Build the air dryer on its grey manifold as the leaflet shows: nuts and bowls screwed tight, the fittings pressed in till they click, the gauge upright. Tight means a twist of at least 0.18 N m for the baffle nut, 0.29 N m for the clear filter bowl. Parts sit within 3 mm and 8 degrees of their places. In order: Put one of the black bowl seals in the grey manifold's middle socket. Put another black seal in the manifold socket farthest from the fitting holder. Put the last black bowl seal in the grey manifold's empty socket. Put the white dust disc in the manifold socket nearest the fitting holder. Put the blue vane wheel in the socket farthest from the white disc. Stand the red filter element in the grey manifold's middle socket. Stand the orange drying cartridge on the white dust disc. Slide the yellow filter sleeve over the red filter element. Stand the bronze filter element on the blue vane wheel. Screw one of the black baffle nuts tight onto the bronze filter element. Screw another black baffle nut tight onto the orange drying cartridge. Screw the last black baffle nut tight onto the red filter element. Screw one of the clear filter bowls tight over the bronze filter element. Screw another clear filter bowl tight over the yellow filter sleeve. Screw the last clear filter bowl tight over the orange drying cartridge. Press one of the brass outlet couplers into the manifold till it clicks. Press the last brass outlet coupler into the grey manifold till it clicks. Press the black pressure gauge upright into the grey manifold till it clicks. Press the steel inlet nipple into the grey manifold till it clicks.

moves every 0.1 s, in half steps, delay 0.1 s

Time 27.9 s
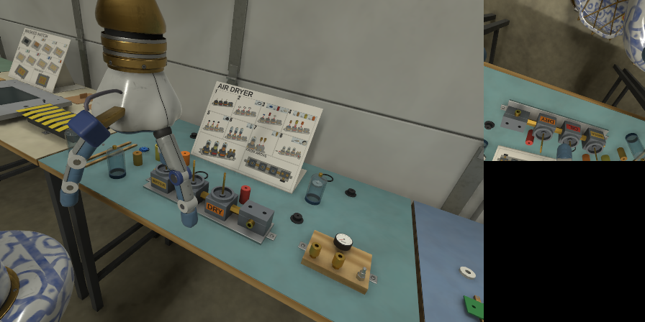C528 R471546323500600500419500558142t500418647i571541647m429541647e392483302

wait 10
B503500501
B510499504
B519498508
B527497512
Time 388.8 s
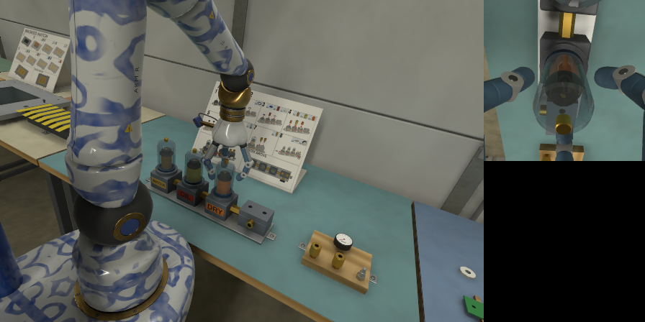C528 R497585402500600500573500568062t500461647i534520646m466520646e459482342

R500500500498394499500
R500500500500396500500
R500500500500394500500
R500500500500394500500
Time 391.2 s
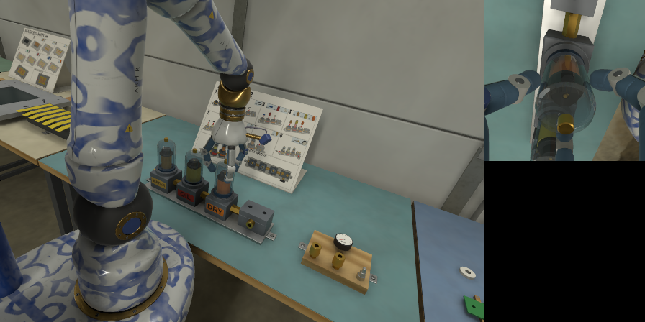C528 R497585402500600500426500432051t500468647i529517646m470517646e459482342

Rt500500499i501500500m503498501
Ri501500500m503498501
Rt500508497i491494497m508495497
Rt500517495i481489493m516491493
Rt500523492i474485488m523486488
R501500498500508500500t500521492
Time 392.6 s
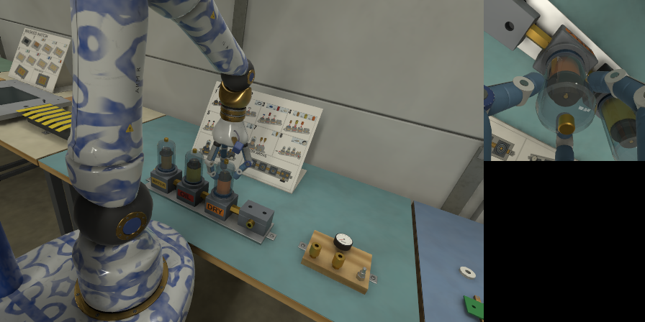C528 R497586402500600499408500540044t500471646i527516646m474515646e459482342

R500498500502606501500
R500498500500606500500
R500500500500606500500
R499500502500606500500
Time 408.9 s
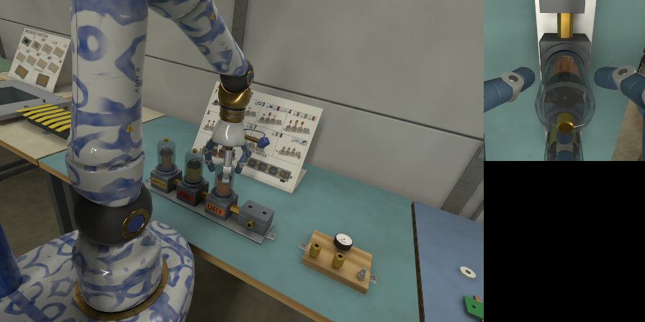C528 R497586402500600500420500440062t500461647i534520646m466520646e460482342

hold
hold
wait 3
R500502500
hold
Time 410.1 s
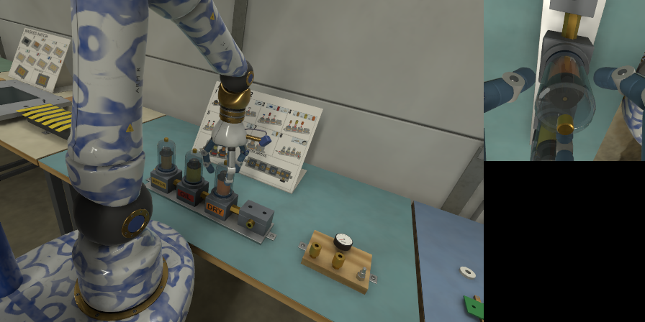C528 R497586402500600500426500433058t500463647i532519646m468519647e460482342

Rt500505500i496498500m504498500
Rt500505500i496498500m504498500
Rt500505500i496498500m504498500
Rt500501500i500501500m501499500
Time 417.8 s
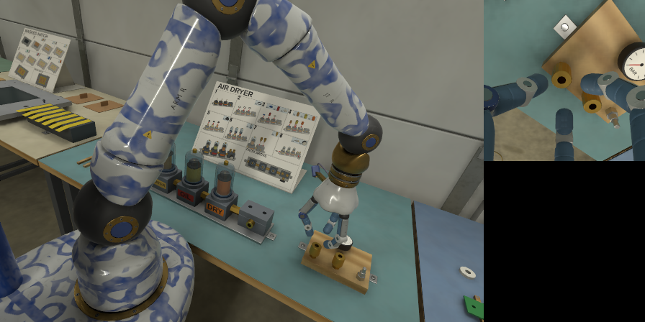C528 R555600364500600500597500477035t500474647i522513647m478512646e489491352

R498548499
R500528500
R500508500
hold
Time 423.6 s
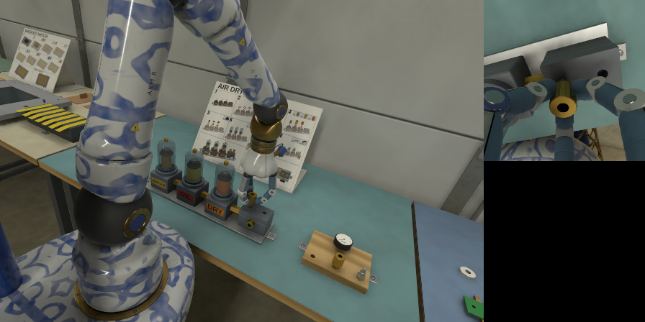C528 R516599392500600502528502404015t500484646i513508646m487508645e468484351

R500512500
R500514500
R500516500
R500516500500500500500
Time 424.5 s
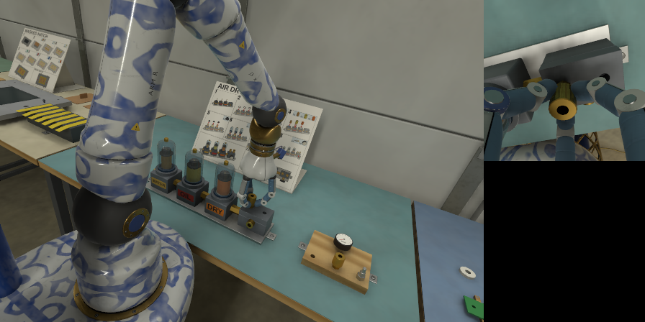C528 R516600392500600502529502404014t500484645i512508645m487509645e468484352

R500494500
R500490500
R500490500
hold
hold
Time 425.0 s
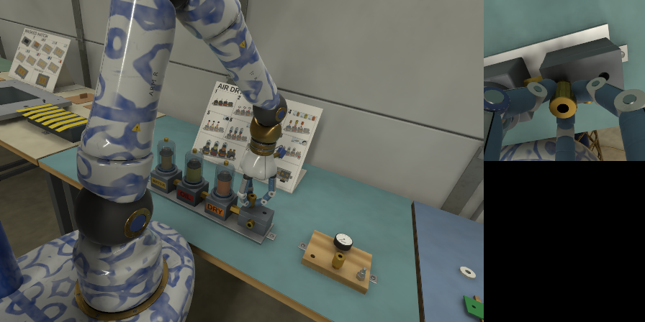C528 R516599392500600502529502404015t500484645i512508645m487509645e468484351

Rt500515493i482489489m518489489
Rt500499500i499500500m501500500
Ri501500500m499500500
Rt500499499i501501499m499501499
Rt500499499i501500499m499500499
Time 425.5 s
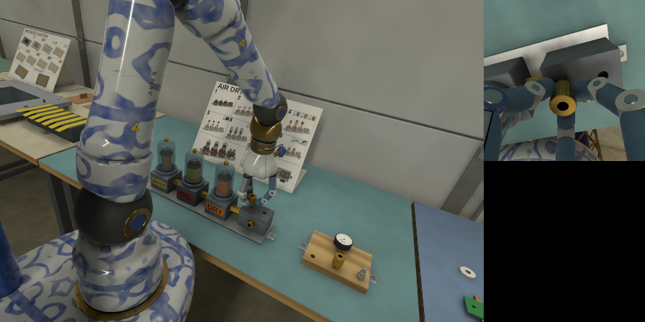C528 R516599392500600502529502404019t500482646i514509646m485510647e468484351

Rt500498499i502501499m498501499
Rt500494500i507503500m494502500
Rt500494501i507503501
Rt500496501m495501501
hold
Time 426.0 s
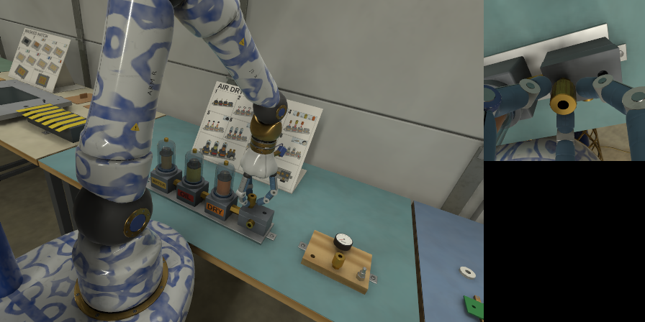C528 R516598392500600502529502404029t500477646i519512646m481512646e468484351

hold
hold
R500474500t500499500i501500500m499501500
R501450498
R511448491500496500500
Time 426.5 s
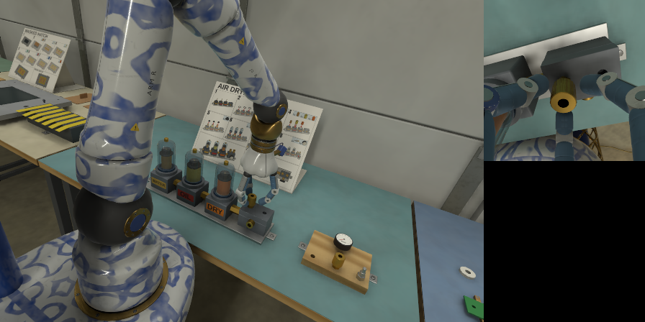C528 R516596392500600502529502404033t500475646i521513646m479512646e467484349

R526458482500492500500
R548472468500484500500
R567486454498478499500
R580496444498476499500
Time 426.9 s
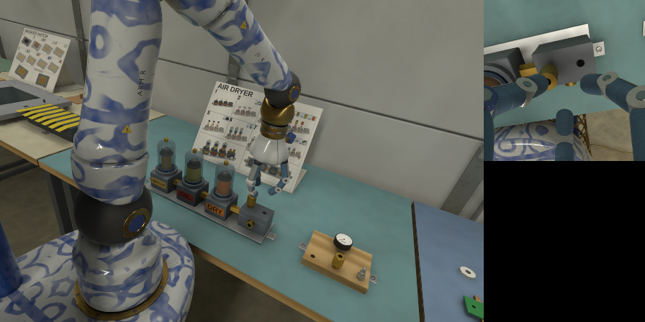C528 R522587388500600502535502406035t500474646i522513646m478513646e465483345

R585504441498474499500
R588508439499474498500
R588508439499474498500
R588510439499474498500
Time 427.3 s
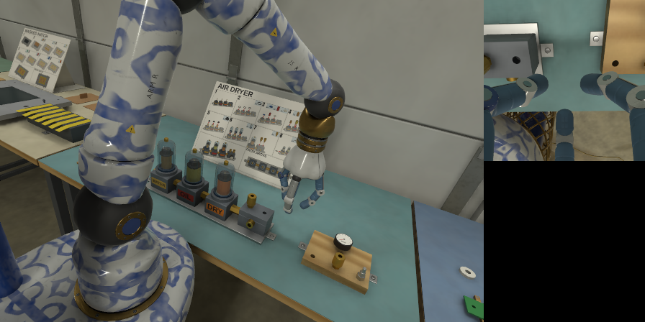C528 R541587376500600501552501415035t500474646i522513646m478513646e474485350

R585514441499476498500
R580522444499476498500
R570528451499478498500
R547534467499486498500
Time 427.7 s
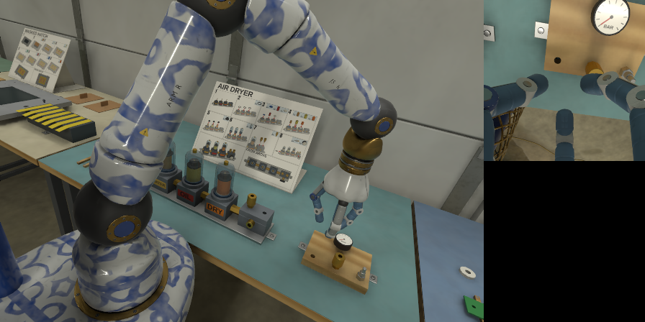C528 R560590363500600501568501427035t500474646i522513646m478513646e488491353

R525536484
R510522494
R502506499500500500500
hold
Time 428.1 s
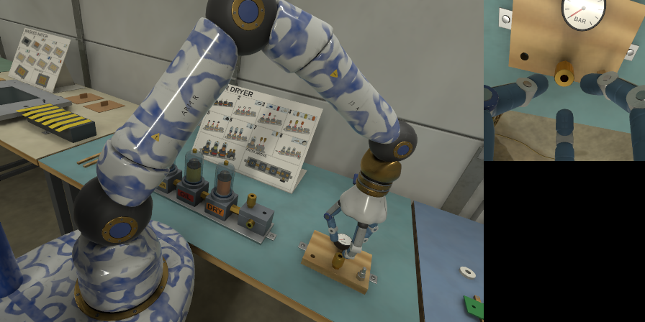C528 R567597358500600500572500431035t500474646i522513646m478513646e496495354

hold
R498526501
R498554501
R500558500
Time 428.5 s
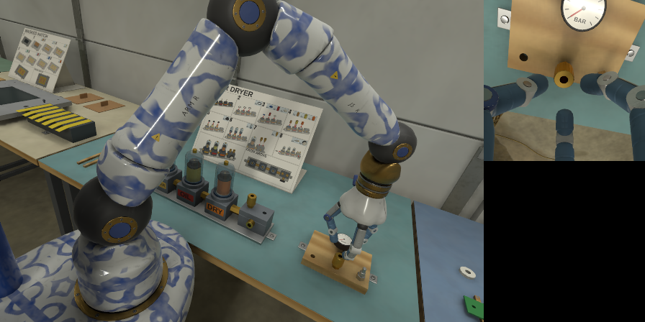C528 R567599358500600500572500431035t500474646i522513646m478513646e497495354

R500548500
R500526500
R500508500
hold
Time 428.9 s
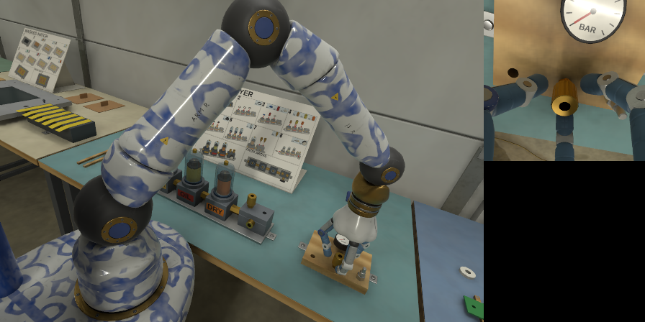C528 R567609358500600500572500431035t500474646i522513646m478513646e501499356

hold
Rt500502500i498499500m502499500
Rt500504500i496498500m504497500
Rt500504500
Rt500504500i496498500m504497500
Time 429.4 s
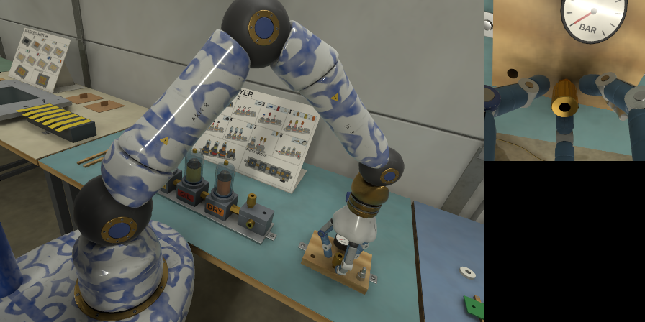C528 R567610358500600500572500431030t500477646i520512647m480512646e501499356

Rt500504500i496498500m504498500
Rt500504500i496498500m504498500
Rt500504500i496497500m504498500
Rt500504500i496497500m504498500
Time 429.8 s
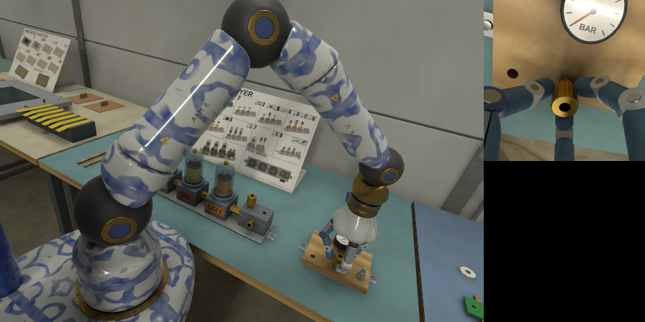C528 R567610358500600500572500431021t500482646i516510647m484509647e501499356

Rt500504500i500500499m500500499
Rt500504498i493496497m506496497
Rt500511494i483490490m516490490
Rt500518489i474485483m525485483
Rt500520489i474485482m526485482
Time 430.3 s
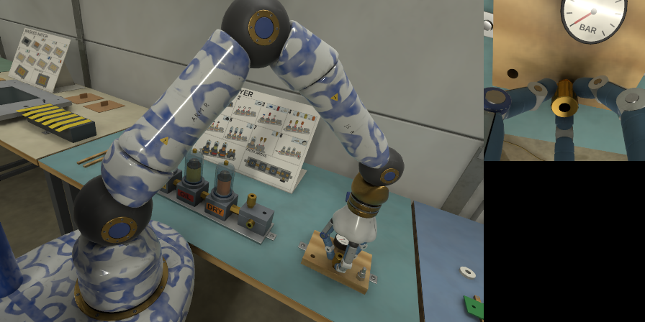C528 R567610358500600500572500431017t500484646i515509646m485508646e501499356

Rt500519489
Ri476486483
hold
Rm527486482
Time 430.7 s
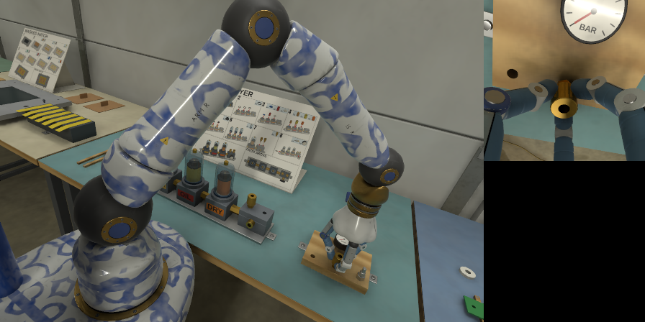C528 R567610358500600500572500431015t500485645i513508646m485508646e501499356

R500496500
R500482500
R500466500
R493456504500504500500
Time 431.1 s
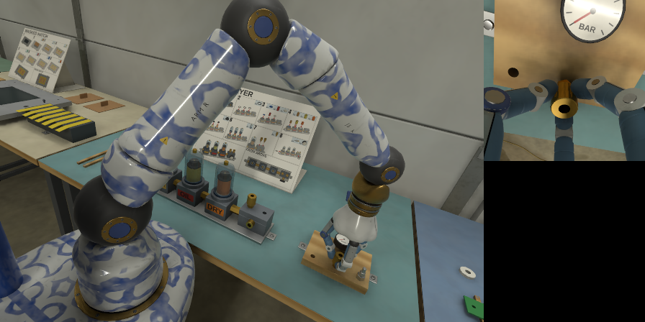C528 R567608358500600500572500431015t500485645i514507646m485508646e500498356

R485454510500508500500
R474458520500516500500
R463466529500524500500i475488483m526486482
R450472538500530500500
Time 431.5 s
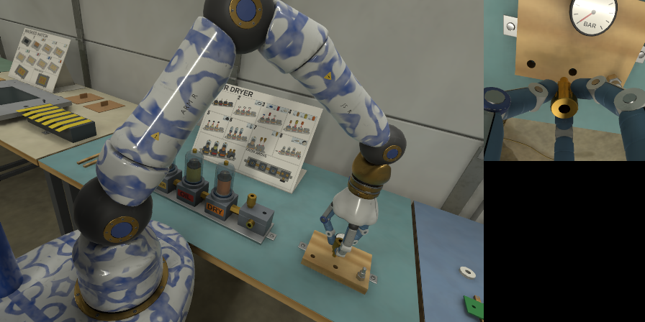C528 R563599360500600500568500426015t500485645i514507646m485508646e493494355

R438474545499534502500
R433476548499536502500
R433480548499536502500
R435482548499536502500
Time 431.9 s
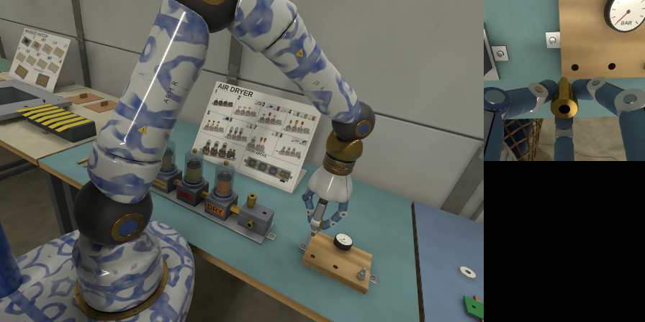C528 R550593370501600500547500412015t500485645i513508646m485508646e481488354

R435482548500536500500
R435484548500536500500
R437488547501534502500
R447498539501530502500
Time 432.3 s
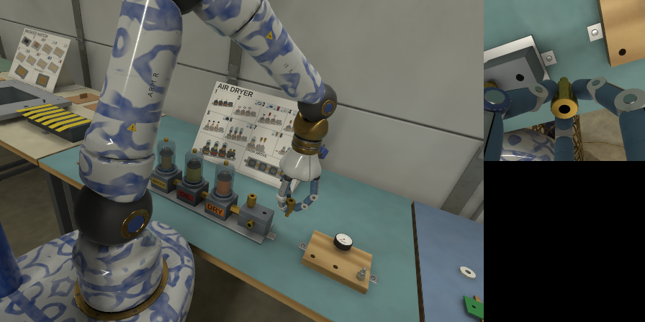C528 R535589380501600500521499402015t500485645i513508646m485508646e471485351

R458508530499524502500
R474518520499514502500
R484526512
R493518504502502501500
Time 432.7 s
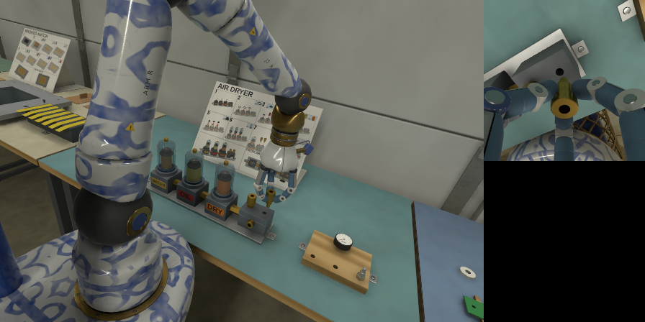C528 R526591387500600500503500400015t500485645i513508646m485508646e468484350

hold
hold
hold
R503508503498500501500
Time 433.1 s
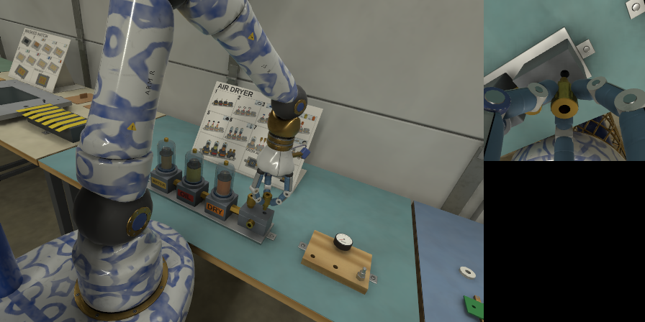C528 R525593387500600500502500400015t500485645i513508646m485508646e468484351

R507514504495500503500
R505512504
R500508500
R499506498
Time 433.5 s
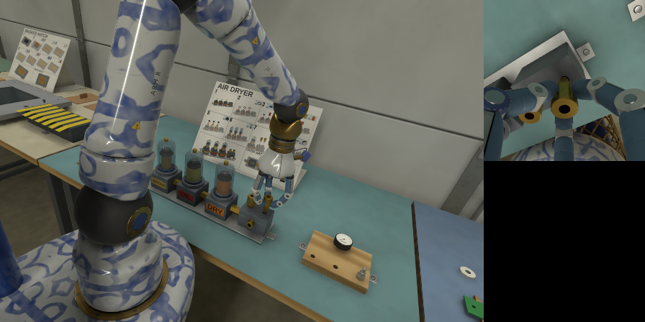C528 R526596388499600498502498400015t500485645i513508646m485508646e470485354

R500506500
R500506500
R498506499
Rt499518490m527487482
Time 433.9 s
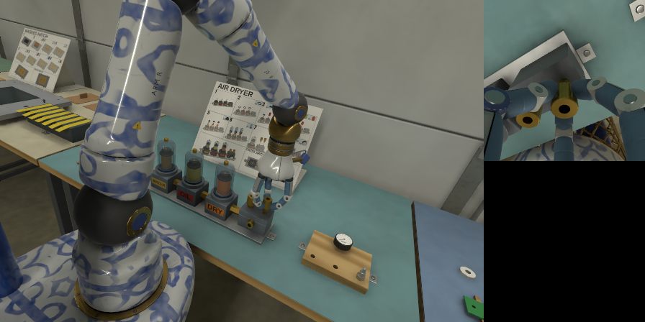C528 R526597388499600498502498400015t500485645i513508646m485508646e470486355

R500500500
hold
hold
R500504500t499523486i469483476m533483474
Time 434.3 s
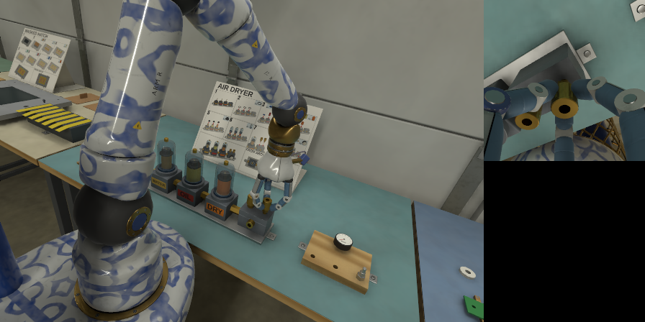C528 R526598388499600498502498400015t500485645i513508646m485508646e471486355

R500510500t499525485i468483474m535482472
R500512500
R500512500t499524485i467483474
R500514500
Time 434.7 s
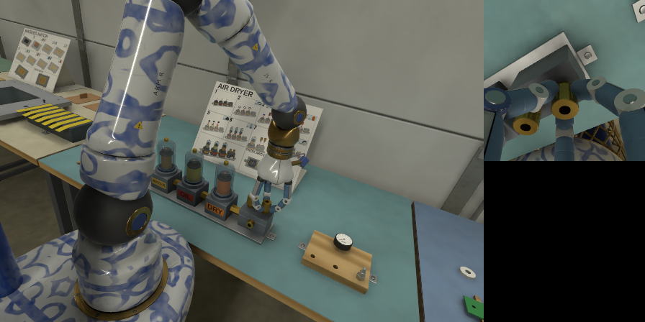C528 R526599388499600498502498400015t500486645i513508645m485509646e471486356

R500516500
R500518500t500524485i468481474m534480473
R500518500
hold
hold
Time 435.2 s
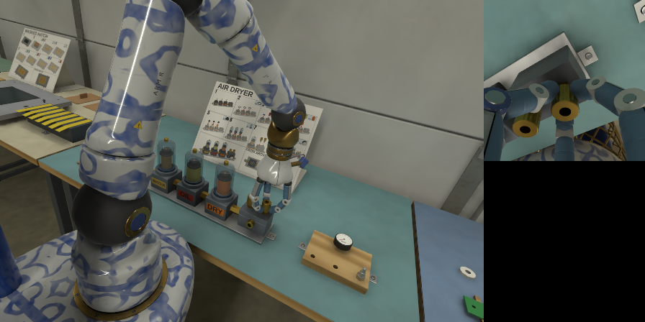C528 R526600388499600498502498400014t500486644i513507645m485509646e472486357

R500510500
R501502498
R501494498
R500490500
R500490500
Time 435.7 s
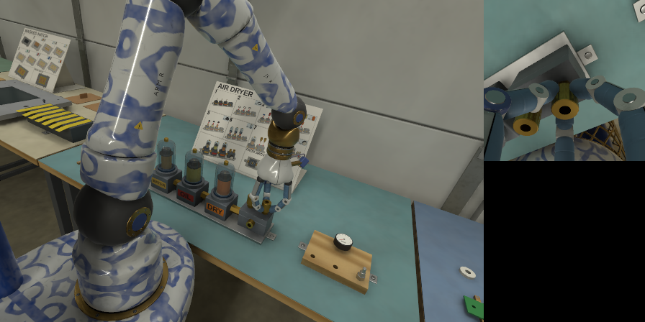C528 R526599388499600498502498400014t500486645i513507646m485509646e471486356

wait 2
Rt500513493i482490489m519489489
Rt500500499i499500500m501500500
Rt500499500i501500500m499500500
Rt500499500i501501500m499501500
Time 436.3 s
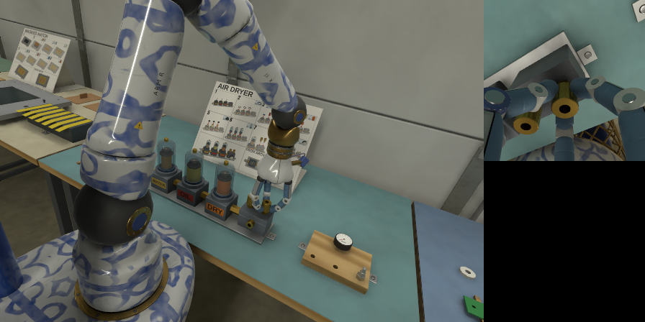C528 R526599388499600498502498400017t500484645i514507647m484510647e471486356

Rt500499500i501501499m499500499
Rt500498500i502501499m499501499
Rt500492500i506505499m495503499
Rt500492501i506504501
Rt500494501m497502500
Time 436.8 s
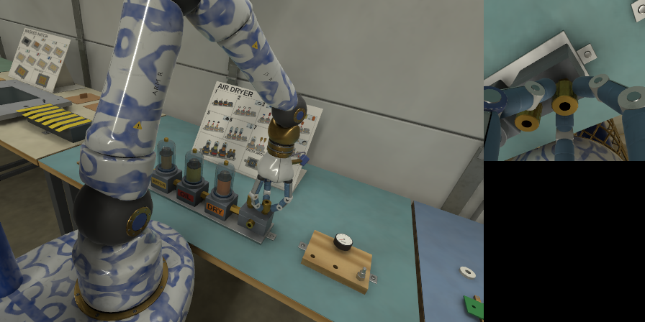C528 R526598388499600498502498400023t500481645i517508646m482511646e471486356

Ri502502501
hold
hold
R500488500
R500474500
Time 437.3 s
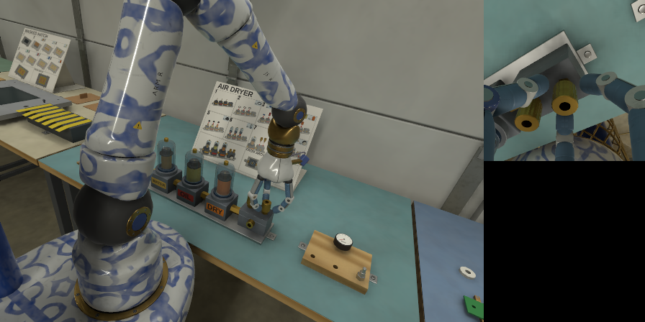C528 R526598388499600498502498400034t500475646i521512647m479513646e471486356

R501470498
R501472498
R500484500
hold
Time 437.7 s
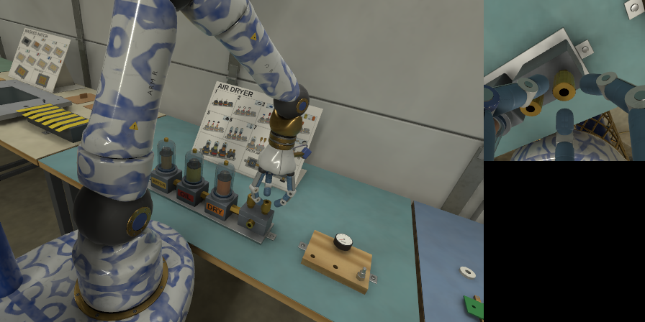C528 R526592388499600498502498400034t500475646i521512647m479513646e469485352

hold
hold
R505484497498494499500t500497500i503502500m497501500
R513472497498488501500t500491500i508504500m492504500
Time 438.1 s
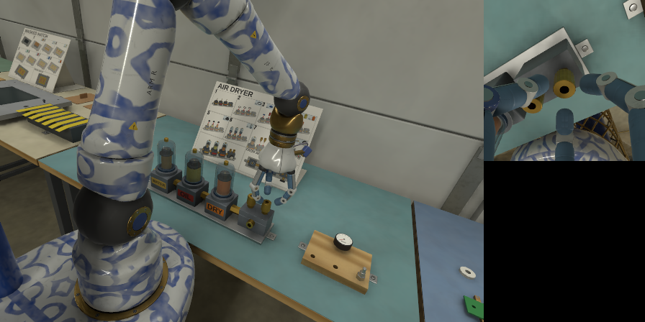C528 R526592388499600498502498400034t500475646i521512647m479513646e469485352

R520474495498482501500t500488500i510506500m490505500
R524484494497474503500
R529490494496468505500m495503500
R536494491495464505500
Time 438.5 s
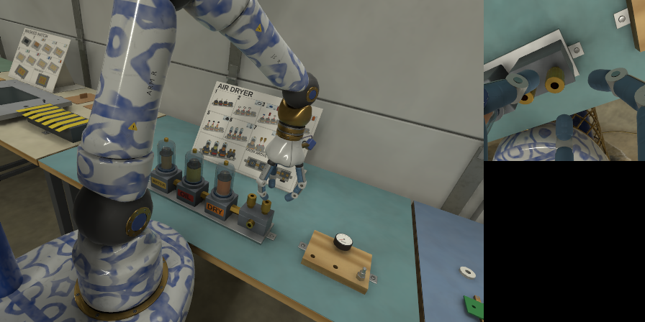C528 R529587387498600496516496401054t500464646i530517647m470517646e470485352

R540498490495462505500
R543500489496462505500
R543502489496464505500
R543504489496464505500
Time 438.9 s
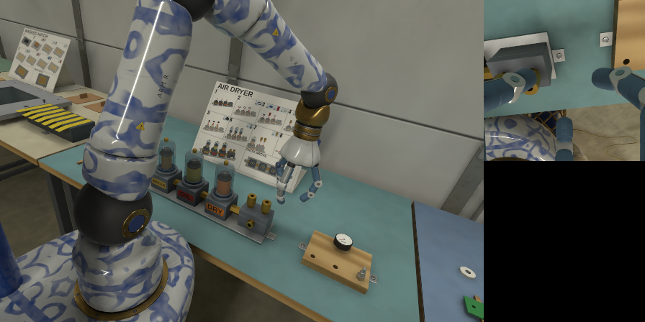C528 R538586385495600492544494410058t500463646i532518647m468518646e476487357

R543504489496462505500
R543504489496462507500
R541504489498464508500
R541504489498464508500
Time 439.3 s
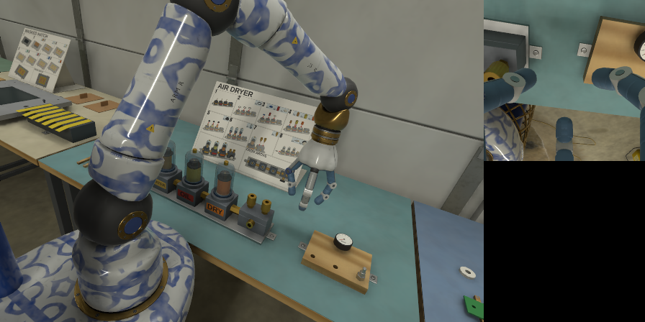C528 R548587382493599487568495427058t500463646i532518647m468519646e483491362

R543504489498464508500
R543506489498464508500
R543506489498464508500
R543506489498464508500
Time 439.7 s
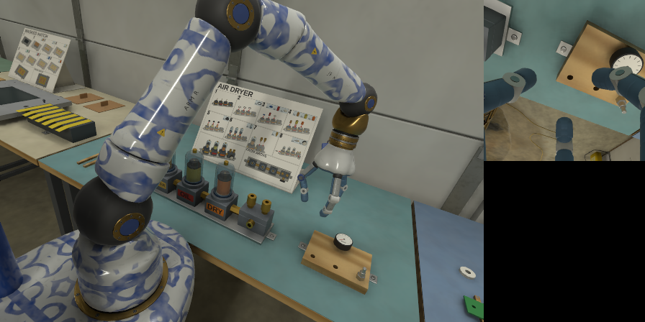C528 R557588380490598483586499449058t500463646i532518647m468519646e492496365

R543506489497464510500
R541508489499464510500
R538510490499464510500
R536512489499466510500
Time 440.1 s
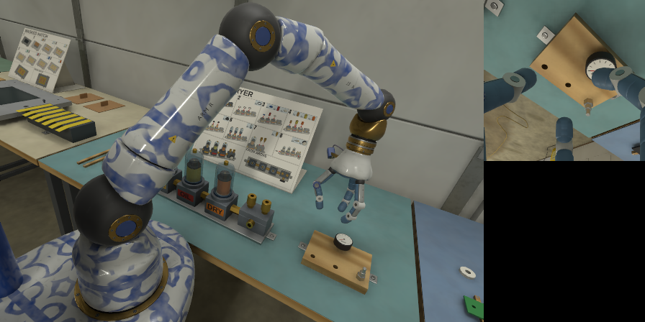C528 R566589377488597478597506475058t500463646i532518647m468519646e501502366

R534516491500470508500
R529518492500476506500
R522526496501486504500
R516532496499492502500
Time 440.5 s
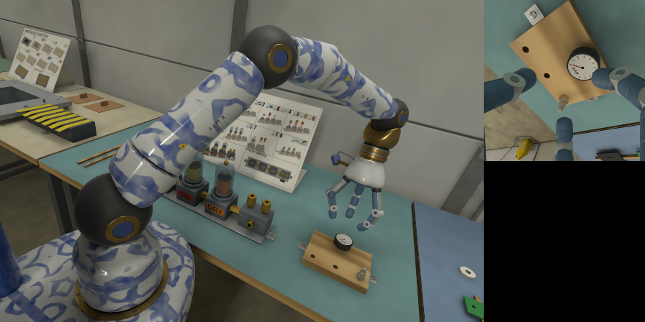C528 R574593375487596475599513498058t500463646i532518647m468519646e508509367

R509522498
hold
hold
hold
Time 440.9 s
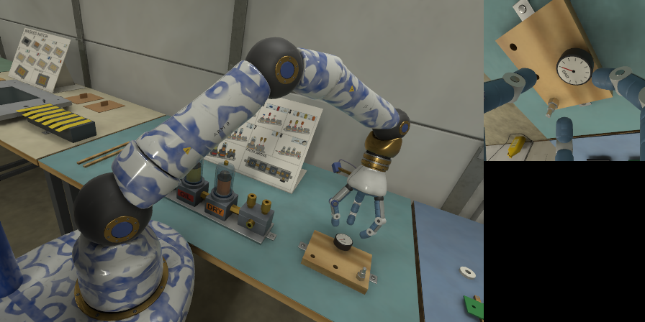C528 R576597375486596474599514501058t500463646i532518647m468519646e511512367

R501516498
R501534498e511510497
R501542498
R500542500
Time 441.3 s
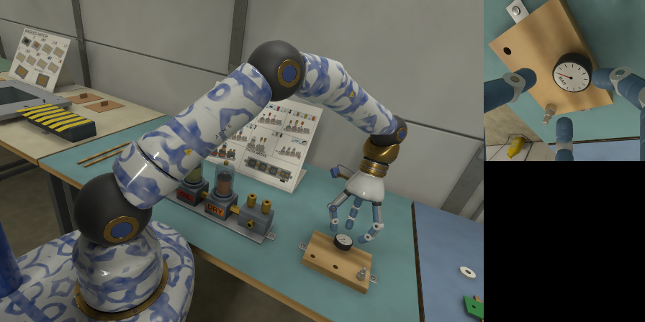C528 R576602374486596474599514501058t500463646i532518647m468519646e512513367

R500538500
R500530500
R500514500
R500504500
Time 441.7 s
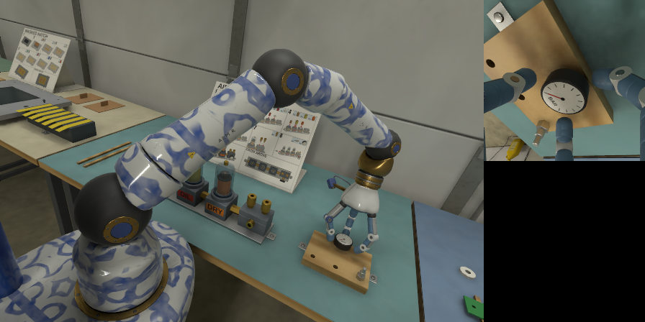C528 R576610374486596474599514501058t500463646i532518647m468519646e514516368

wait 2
Rt500502500i497498500m502499500
Rt500504500i495497500m504498500
Rt500504500
Rt500504500i495497500m504498500
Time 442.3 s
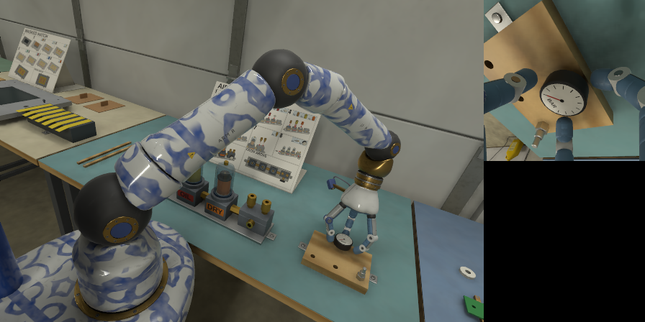C528 R576610374487596474599514501054t500465646i530517647m469518646e514516368

Rt500504500i495497500m504498500
Rt500504500i495497500m504498500
Rt500504500i498499499m504498500
Rt500499500i500500499m504497500
